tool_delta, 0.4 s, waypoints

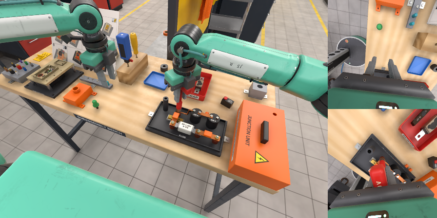R 60 417 402, 0 100 0, 85 0 52, 21. L -196 368 440, 0 100 -1, 39 0 92, 34. Base. Camera 538, 0 77 64, 100 0 0

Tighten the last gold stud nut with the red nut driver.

R501498500500500587479 L500500500 B500500500
